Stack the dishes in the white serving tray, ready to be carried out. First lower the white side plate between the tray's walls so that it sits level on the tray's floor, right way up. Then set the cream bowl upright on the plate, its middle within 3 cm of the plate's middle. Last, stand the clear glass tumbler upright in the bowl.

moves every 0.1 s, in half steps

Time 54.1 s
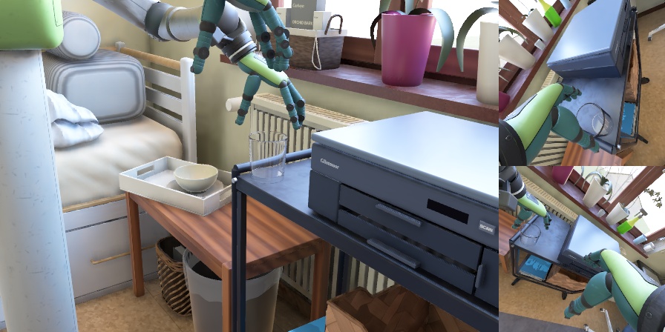C520 R497524422500600500591500541096t515488623i521606624m504606625r487607622l472604602e421444354 L511563487500600499403500523096t515512623i521395624m504394625r487393621l472396602e446519569

L500552503503500500500t500495501m500505500r500506500l500503502
L500554503i500503501
L500548500t500495502i500502501m500501500e493514496
L500540500t500490502i500505501m500502500
L500524500t500498501i500501500m500501500r500503500l500502501
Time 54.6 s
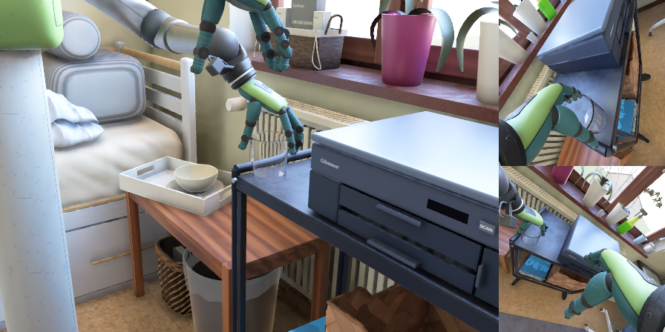C520 R497524422500600500591500541096t515488623i521606624m504606625r487607622l472604602e421444354 L512576488500600500403500523091t515506624i521401626m504399625r487399621l472399604e444524568

Lt500494501i500503500m500502500r500505500l501504502
Lt500492502i500504501m500502500
Lt500492501i500506501m500503500r500503500l500503501
Lt500494501i500506501m500503500r500502500l500502501
Lt500494501i500507501
Lt500492501i499507501m500503501r500502500l500501501
Lt500491500m500503500
Lt500490500i499507501
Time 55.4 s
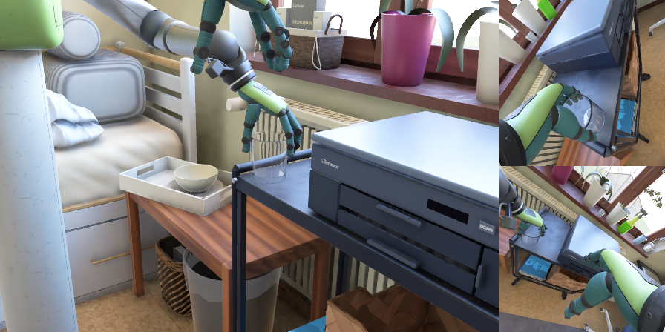C520 R497524422500600500591500541096t515488623i521606624m504606625r487607622l472604602e421444354 L511576488500600500403500523077t515497626i521405626m504405626r487406621l473405607e444524567

Lt500490500i500509501m500502500r500502500l500501500
Lt500489500i500511501m500504500r500503500l500502501
Lt500488500i500512500m500505500l500502501
Lt501486499i499512500r500502500l500502501
Lt501484499i499512500m500506500r500502500l500503501
Lt501482499i499513500m500507500r500503500l500503501
Lt501480498i500514499m500508499r500504500l500503501
L500498500t501478498i500515500m501509499
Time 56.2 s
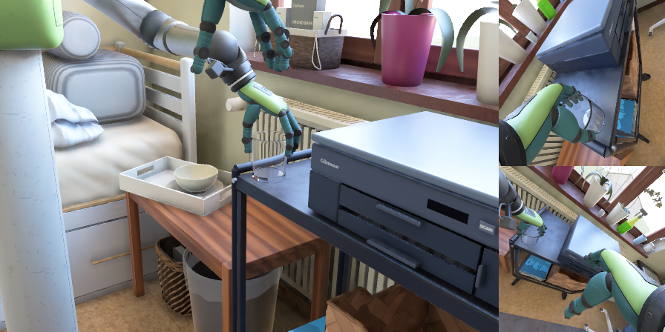C520 R497524422500600500591500541096t515488623i521606624m504606625r487607622l472604602e421444354 L511577488500600500403500523069t515493625i521410626m503408625r488411621l473410609e444524568

L500488500t501476498i500515500
L500476500t501475498i499515500r500504500
L501456499t501474497i499516499
L501442499t501473497i499517500m500509500r500504500
L501438501t501471497r500504500
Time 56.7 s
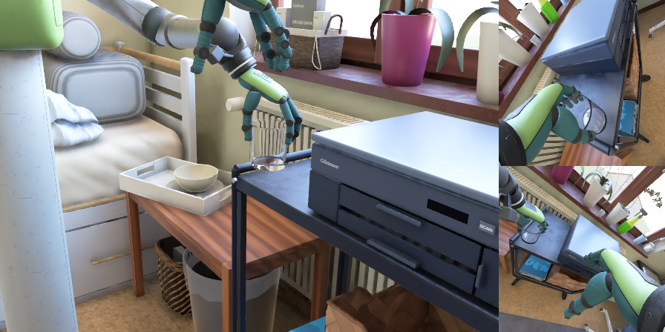C520 R497524422500600500591500541096t515488623i521606624m504606625r487607622l472604602e421444354 L512568488500600500403500523069t515493625i521411626m504408625r487413621l473411609e445522568

L499448501
L500470500t501469496i499519499m500510499e510482504
hold
L500498500t501467495i499520499m500511499r501505500
hold
L500498503
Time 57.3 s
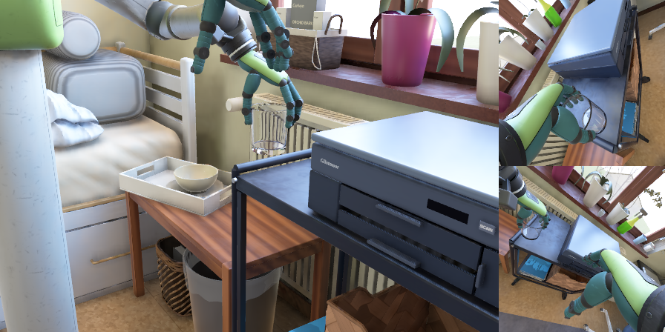C520 R497524422500600500591500541096t515488623i521606624m504606625r487607622l472604602e421444354 L511561488500600500403500523068t515493625i521411626m503409625r487413621l473411609e447518569

L492500523500498500500
L483502547500492500500
L475506573500488500500
L469510589500486500500e457506572
L466514597500484500500e450504576
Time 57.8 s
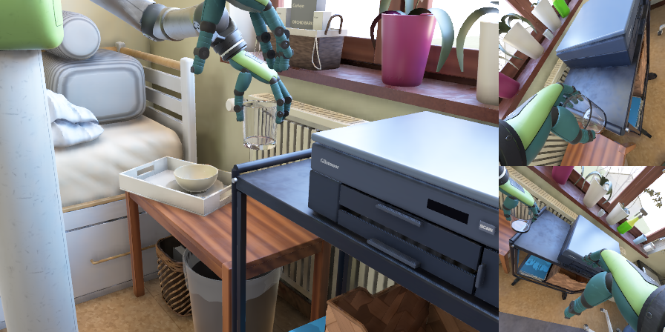C520 R497524422500600500591500541096t515488623i521606624m504606625r487607622l472604602e421444354 L506563503500600500401500515068t515493625i521411626m503409625r487413621l473411609e440520582

L466516600500484500500e444502574
L466520597500484500500e441502568
L466524597501484501500e438500565
L466530594501484501500e435500560
L467532596500484500500e434496556
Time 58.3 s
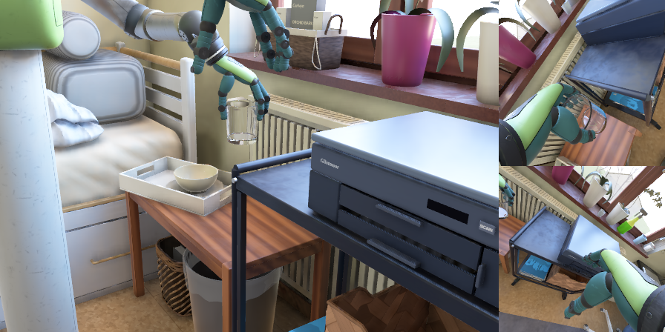C520 R497524422500600500591500541096t515488623i521606624m504606625r487607622l472604602e421444354 L496569530500600500400500500068t515493625i521411626m503409625r487413621l473411609e423521601

L467534593500484500500e432494551
L467538593501484501500e432494546
L469540589500484500500e435492540
L469544589500482500500e436490536
L469546591501482501500e439490530
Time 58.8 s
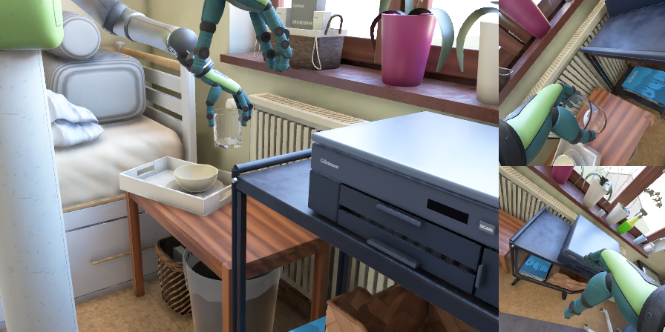C520 R497524422500600500591500541096t515488623i521606624m504606625r487607622l472604602e421444354 L487580555500600500401500484068t515493625i521411626m503409625r487413621l473411609e404519613

L470546590501484501500e441488527
L470546587500484500500e444486524
L469548589500484500500e447486521
L469546589500484500500e452486518
L467546590500484500500e455486515
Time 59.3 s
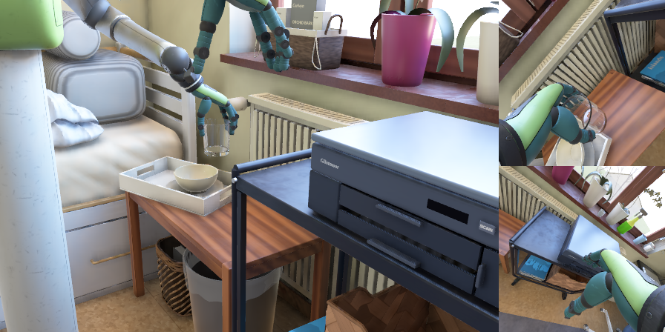C520 R497524422500600500591500541096t515488623i521606624m504606625r487607622l472604602e421444354 L478594579500600500405500469068t515493625i521411626m503409625r487413621l473411609e389515619

L467546590500484500500e461488512
L469546589500484500500t500467495m501510499e466492509
L470544590501484499500e470494505
L469546589501484499500e475496504
L467546587500484500500e482498502
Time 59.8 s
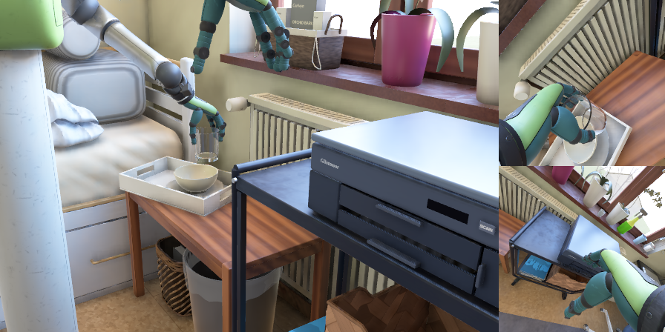C520 R497524422500600500591500541096t515488623i521606624m504606625r487607622l472604602e421444354 L469607604500600500411501455068t515493625i521411626m504408625r487413621l473411609e380513621

L469546589501482501500e483500500
L470544590501482501500e487504499
L470544584500484500500e491508497
L474536571501488499500e494508497
L482526551501492499500
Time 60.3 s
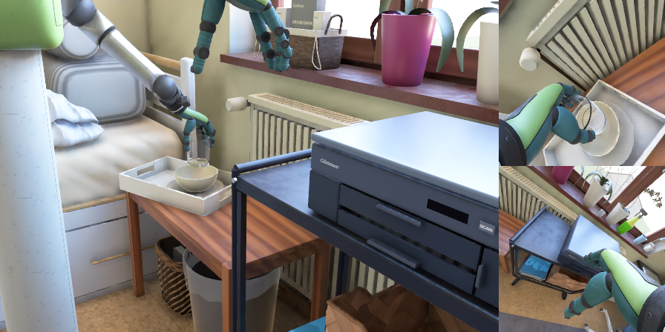C520 R497524422500600500591500541096t515488623i521606624m504606625r487607622l472604602e421444354 L461619627500600500418500442068t515493625i521411626m504408625r487413621l473411609e377514620

L491512527500494500500
hold
L500498500
hold
L500502500
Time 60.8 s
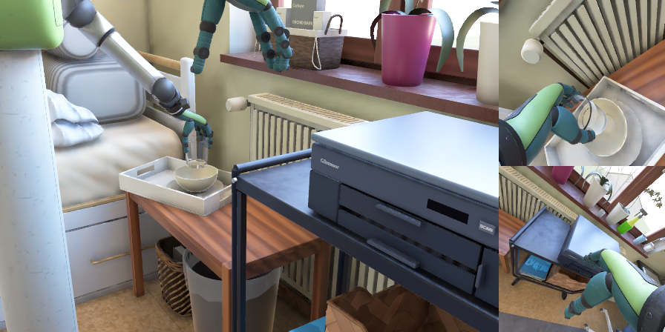C520 R497524422500600500591500541096t515488623i521606624m504606625r487607622l472604602e421444354 L459621630500600500420500440068t515493625i521411626m504408625r487413621l473411609e377515620

L497520500
L493542499
L493558499
L497562500
L500556500
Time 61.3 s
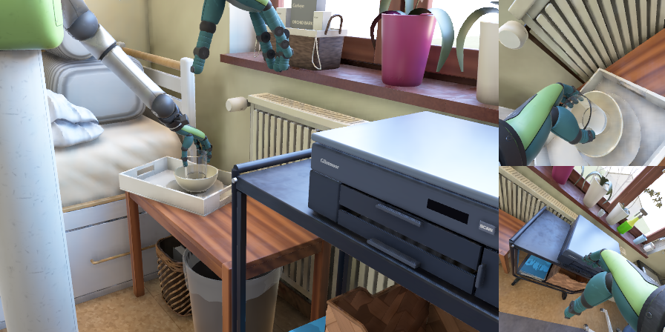C520 R497524422500600500591500541096t515488623i521606624m504606625r487607622l472604602e421444354 L458634630500600500420500440068t515493625i521411626m504408625r487413621l473411609e379523615

L500544500
L500534500
L499526499t501473497i499516500m501508500r501504500
L500512500t500490500i499506500m500503500r500501500
Lt500501500i500499500m500499500r500499500
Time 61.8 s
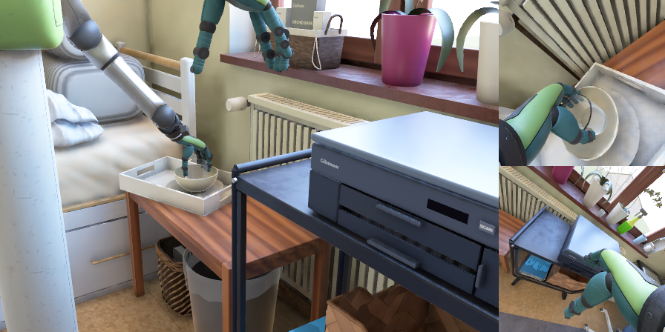C520 R497524422500600500591500541096t515488623i521606624m504606625r487607622l472604602e421444354 L458641630500600500420500440070t515494625i521411626m504408625r488413621l473411609e382530610

Lt500501500l500499500
L500500500t500501500i500498500m500498500r500498500l500498499
Lt499501500i500498500m500497500r500497500l500497499
Lt499505500i500495500m500495500r500493500l500494498
Lt500513499i500492501m500490500r500487500l500491496
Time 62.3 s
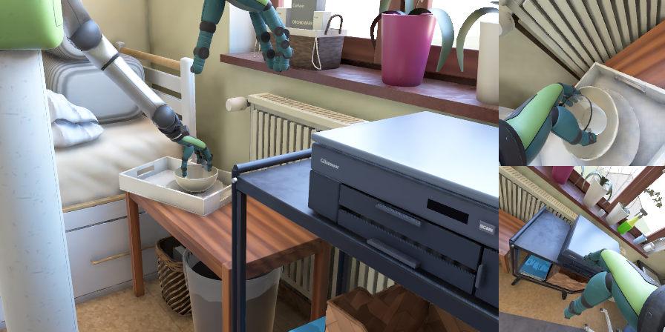C520 R497524422500600500591500541096t515488623i521606624m504606625r487607622l472604602e421444354 L458641630500600500420500440080t515500625i522406626m504403625r487407622l473407608e382530610

Lt500515498i500490500m500491500r500490500l500492497
Lt500509499i500493499m500495500r500492500l499493497
Lt500502500r500496500l499493497
L500498500l499496498
L500480500i499498500
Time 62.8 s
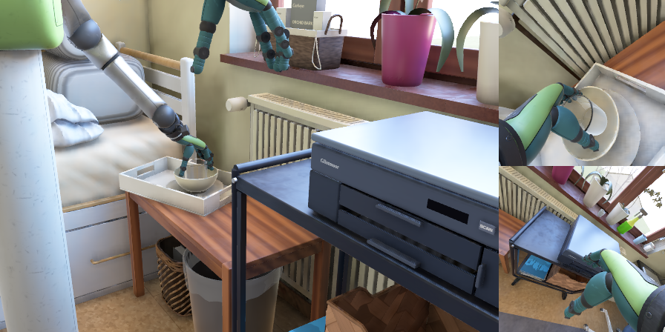C520 R497524422500600500591500541096t515488623i521606624m504606625r487607622l472604602e421444354 L458641630500600500420500440096t515510624i522398625m504396626r487396622l472398604e382530610

L500458500i499498499e488466527
L499442499e483452536
L497434497
L490426490
L483418484
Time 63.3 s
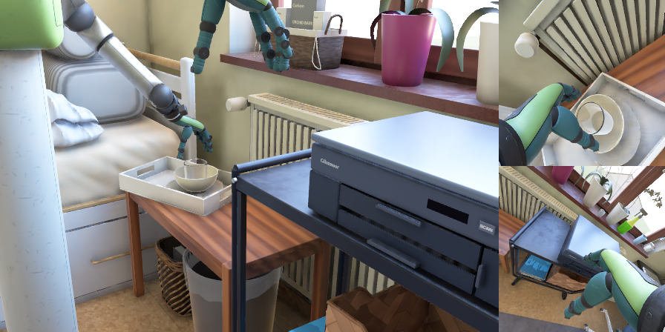C520 R497524422500600500591500541096t515488623i521606624m504606625r487607622l472604602e421444354 L457623629500600501420501440096t515510624i521396624m504396626r487396622l472398603e376518618

L475414477
L475414474
L478430477
L485450483
L493472490
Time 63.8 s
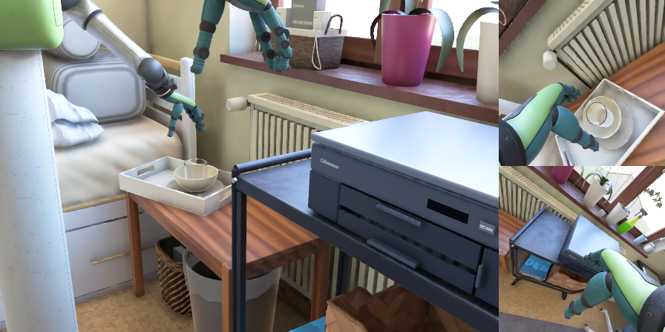C520 R497524422500600500591500541096t515488623i521606624m504606625r487607622l472604602e421444354 L452604623500600501420501440096t515510624i521396624m504396626r487396622l472398603e367504624

L497490497
hold
hold
hold
hold
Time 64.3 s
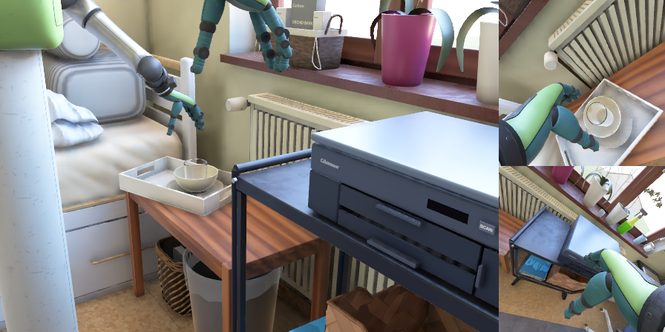C520 R497524422500600500591500541096t515488623i521606624m504606625r487607622l472604602e421444354 L451604623500600500420500440096t515510624i521396624m504396626r487396622l472398603e366503625

hold
hold
hold
hold
hold
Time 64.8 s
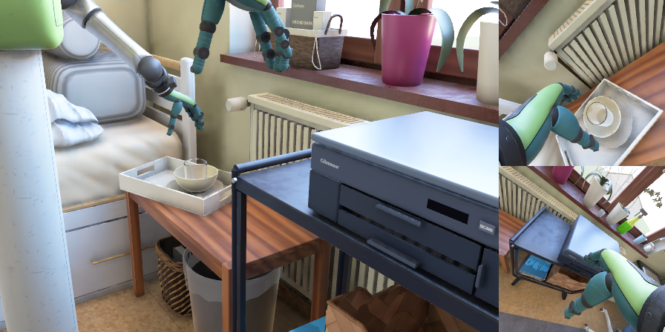C520 R497524422500600500591500541096t515488623i521606624m504606625r487607622l472604602e421444354 L451604623500600500420500440096t515510624i521396624m504396626r487396622l472398603e366503625

done
